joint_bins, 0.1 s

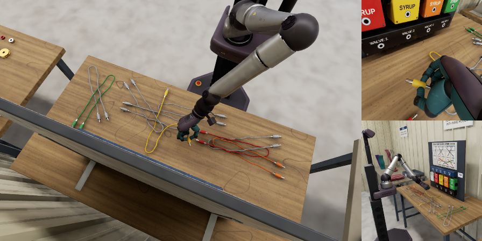R joints -36 56 -43 116 164 19 -77, 577 -31 79, 37 26 -89, 56 -83 -1, 2, tips 18 34 106, 18 56 108, 6 45 63, -10 43 56, -22 42 51. Torso joints 701. Base. Camera 837 43 998, -34 -14 -93, -39 92 0

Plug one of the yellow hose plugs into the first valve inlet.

124 136 127 108 128 94 156 0 129 129 127 129 127 127 128 128 128 128 128 128 128 128 128 128 128 128 128
